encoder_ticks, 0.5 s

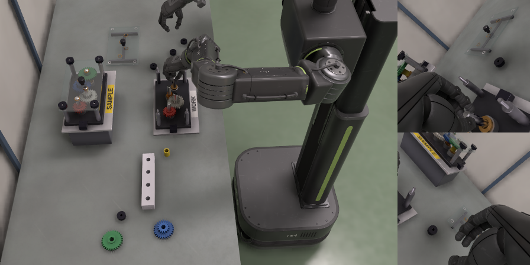R joints 121 65 -123 127 65 -56 60, 481 -224 152, 0 1 -100, 98 18 0, 20, tips 13 23 105, 20 55 105, 6 56 105, -8 34 55, -18 33 50. L joints 103 15 -116 113 47 -63 95, 481 -46 84, 8 0 -100, -94 34 -8, 3, tips 12 -31 104, 20 -48 106, 5 -45 106, -9 -36 47, -19 -36 42. Torso joints 709. Base. Camera 457 1000 1173, -3 -60 -80, -100 5 0
3426,2793,644,3497,2786,1411,2734,20,13,23,105,20,55,105,6,56,105,-8,34,55,-18,33,50,3219,2222,733,3336,2580,1336,3132,3,12,-31,104,20,-48,106,5,-45,106,-9,-36,47,-19,-36,42,709,0,0,2048

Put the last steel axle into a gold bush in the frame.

3425,2790,645,3495,2789,1414,2731,29,13,19,105,20,60,105,6,61,105,-8,34,55,-18,33,50,3225,2224,738,3338,2589,1334,3127,5,12,-30,104,20,-49,106,5,-47,106,-9,-35,47,-18,-36,42,709,0,0,2048
